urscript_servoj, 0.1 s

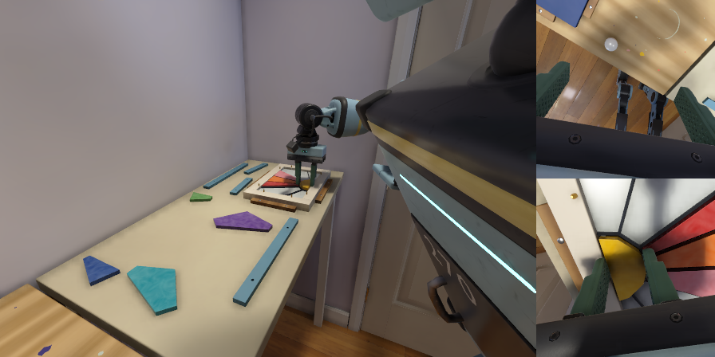R joints 129 118 -95 128 -91 94 -60, 254 -532 36, 0 1 -100, 94 -34 0, 36. L joints 152 36 -95 86 -66 105 -128, 523 207 272, 0 0 -100, 0 -100 0, 110. Torso joints 353. Base. Camera 306 192 336, 9 -92 -37, -100 -9 -1
servoj([2.2581, 2.0527, -1.6638, 2.2373, -1.5957, 1.6430, -1.0386]) # right
rq_move(172) # right
servoj([2.6517, 0.6267, -1.6601, 1.5007, -1.1432, 1.8258, -2.2301]) # left
rq_move(0) # left
set_torso([0.353])
set_base([0.000, 0.000, 0.0000])

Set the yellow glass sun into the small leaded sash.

rq_move(149) # right
set_base([0.000, 0.000, -0.0002])
